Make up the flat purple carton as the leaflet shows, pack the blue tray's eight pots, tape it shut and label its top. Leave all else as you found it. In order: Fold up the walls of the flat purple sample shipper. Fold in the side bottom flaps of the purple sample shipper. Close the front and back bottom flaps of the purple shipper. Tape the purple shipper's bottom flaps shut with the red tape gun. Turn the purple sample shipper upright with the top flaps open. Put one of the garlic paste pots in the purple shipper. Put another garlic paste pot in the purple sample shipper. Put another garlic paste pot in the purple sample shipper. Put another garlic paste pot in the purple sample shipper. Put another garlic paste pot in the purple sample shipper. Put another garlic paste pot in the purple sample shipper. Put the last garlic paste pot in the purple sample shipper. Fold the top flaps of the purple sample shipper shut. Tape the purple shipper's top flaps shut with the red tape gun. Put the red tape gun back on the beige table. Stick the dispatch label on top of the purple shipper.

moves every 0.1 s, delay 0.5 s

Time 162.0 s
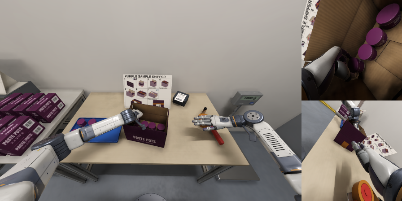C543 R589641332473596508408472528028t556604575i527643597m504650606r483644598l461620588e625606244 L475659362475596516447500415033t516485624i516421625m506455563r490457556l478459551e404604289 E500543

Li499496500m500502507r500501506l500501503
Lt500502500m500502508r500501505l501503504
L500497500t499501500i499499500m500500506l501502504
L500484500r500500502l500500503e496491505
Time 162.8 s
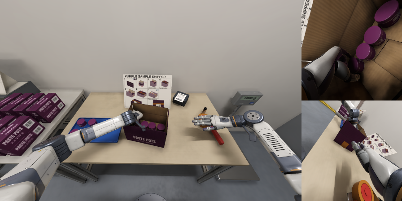C543 R589641332473596508408472528028t556604575i527643597m504650606r483644598l461620588e625606244 L475660362475596516447500415043t516493624i515414626m506457571r490460561l479461555e404606289 E500543

L505437485t500504500i500496500r500500502l501500501e496477513
L502433489e496472515
L493432495498500499500
L469450503494500493500
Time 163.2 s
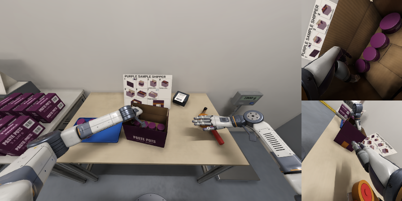C543 R589641332473596508408472528028t556604575i527643597m504650606r483644598l461620588e625606244 L475647361476596516447501415045t515494624i515412626m506457574r490460564l478461559e402601291 E500543

L445472508489499486500
L430495507488499483500
L427509502490499484500
L433522495493499489500
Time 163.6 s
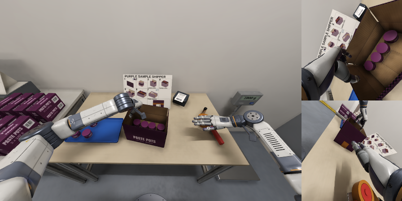C543 R589641332473596508408472528028t556604575i527643597m504650606r483644598l461620588e625606244 L476621356476596516448501415050t515498624i515408626m506456574r490460566l479461560e400593295 E500543

L437528490495499493500
L441532486496500494500
L441533485496499495500
L440535485496499495500e481487464
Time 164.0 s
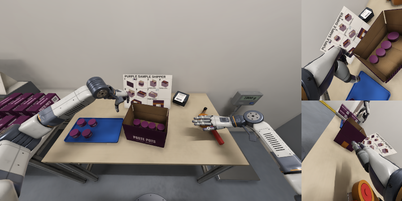C543 R589641332473596508408472528028t556604575i527643597m504650606r483644598l461620588e625606244 L455612358493600503448499415051t515498624i515408626m506456574r490460566l479461560e386585287 E500543

L441534486497500495500e485486470
L442534486497500495500
L443533486496499495500
L447530487496499495500
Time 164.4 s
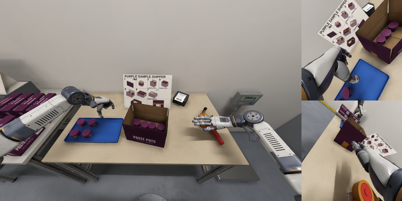C543 R589641332473596508408472528028t556604575i527643597m504650606r483644598l461620588e625606244 L430624353504600495448498415051t515498624i515408626m506456574r490460566l479461560e372582268 E500543

L453526488497500496500
L462522490498500497500
L472517493499500498500
L485510496499500499500
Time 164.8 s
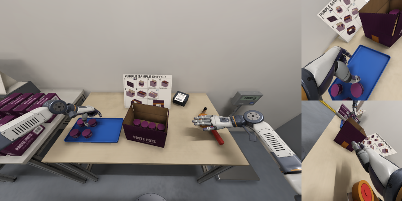C543 R589641332473596508408472528028t556604575i527643597m504650606r483644598l461620588e625606244 L407638347511599490448497414051t515498624i515408626m506456574r490460566l479461560e366577255 E500543

hold
L500500500500500500500
hold
hold
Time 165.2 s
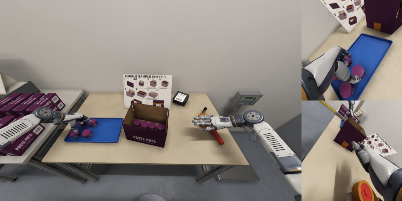C543 R589641332473596508408472528028t556604575i527643597m504650606r483644598l461620588e625606244 L389648342517598486449497414051t515498624i515408626m506456574r490460566l479461560e365578251 E500543

L502509499t500498500i500502500
L503518498t500493500i500507500m500500498r500500498l500500498
L504524498500501500500t500497500i500502500m501500500r499500500l500500499
L502522499t500491500i500508500m500500499r500500499l500500499
L501520500t500502500i500498500m500500501r500500501l500500501
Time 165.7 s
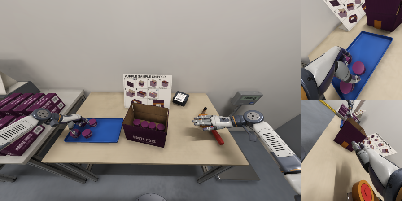C543 R589641332473596508408472528028t556604575i527643597m504650606r483644598l461620588e625606244 L387649342518597486449497414051t515498624i515408626m506456574r490460566l479461560e365579251 E500543

L499516500t500496500i500504500
L500510500t500497500i500504500
Lt500497500i500504500
Lt500497500i500504500
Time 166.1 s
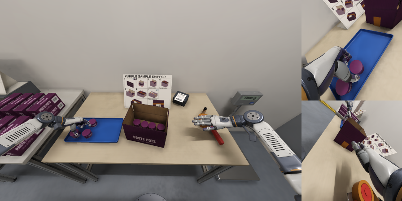C543 R589641332473596508408472528028t556604575i527643597m504650606r483644598l461620588e625606244 L388656341518597486448497415044t515494624i515412626m507456573r490460565l479461559e366582252 E500543

Lt500497500i500504500
Lt500497500i500505500
Lt500497500i500500499
Lt500495499i500505499
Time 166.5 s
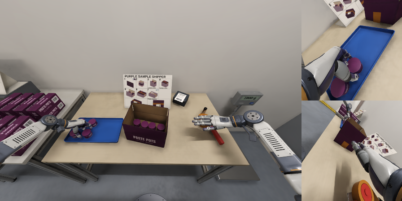C543 R589641332473596508408472528028t556604575i527643597m504650606r483644598l461620588e625606244 L388662341518597486448497415037t515489625i515418626m506456574r490460566l479461559e368586253 E500543

Lt501488499i501512499m500500497r500500497l500500497
Lt501484498i502518498l501500497
L501498500t501484498m500500497r500500497
L502487500t501482497i502519497m500500497r500500497l501499498
L504474501t501481497m500500497l501500498
L509463502m500500497r500500497l500500498
L517459503499501500500m500500497r500500497l500500498
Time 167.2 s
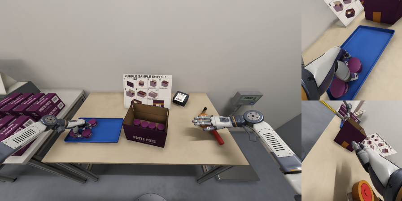C543 R589641332473596508408472528028t556604575i527643597m504650606r483644598l461620588e625606244 L388662341517597486448497415033t515486624i515421625m506456572r490460564l479461558e368586253 E500543

L530457507499503500500
L543458510500504499500m500500497r500499498l500499498e499490509
L554459512500505499500
L559458512500506500500
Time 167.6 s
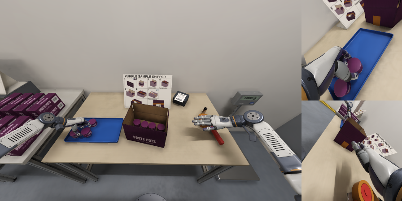C543 R589641332473596508408472528028t556604575i527643597m504650606r483644598l461620588e625606244 L389655341517597486448497415032t515486624i515422625m506456569r490460561l479460555e367583252 E500543

L561458513500506500500t502482497m500499498r500499499l500499499
L561458513500506499500
L563460511499506499500
L565462509499506499500r499499499
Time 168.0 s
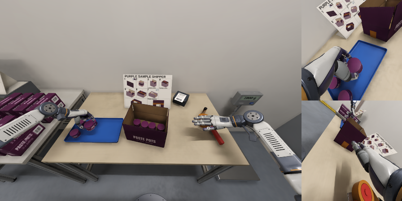C543 R589641332473596508408472528028t556604575i527643597m504650606r483644598l461620588e625606244 L403638344517597485445497417032t515486624i515422625m506456565r490460558l479460553e365577253 E500543

L567469505500506500500e523504540
L568476502500505500500e525503538
L570485497500504500500
L569491493
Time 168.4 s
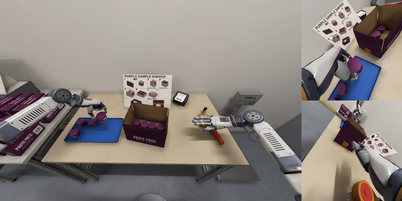C543 R589641332473596508408472528028t556604575i527643597m504650606r483644598l461620588e625606244 L427621349516597484438497422032t515486624i515422625m506455563r490459557l478459552e369579263 E500543

L569496490500502500500
L570499488500502500500
L569500488500503499500
L569500488
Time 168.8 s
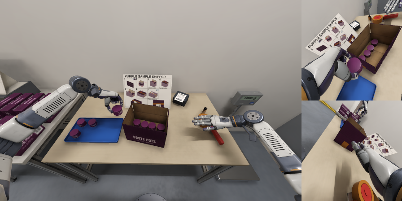C543 R589641332473596508408472528028t556604575i527643597m504650606r483644598l461620588e625606244 L454610351514597482432496427032t515486624i515422625m506455563r490458556l478458551e378582279 E500543

L564500489501502500500
L557500490501502500500
L545500492500502500500e533499518
L534500494
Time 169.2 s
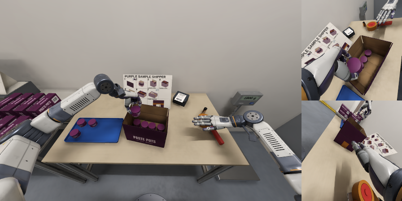C543 R589642332473596508408472528028t556604575i527643597m504650606r483644598l461620588e625606244 L483608347513597482430496429032t515486624i515422625m506455563r490458556l478458551e392585292 E500543

L519500496
hold
hold
hold
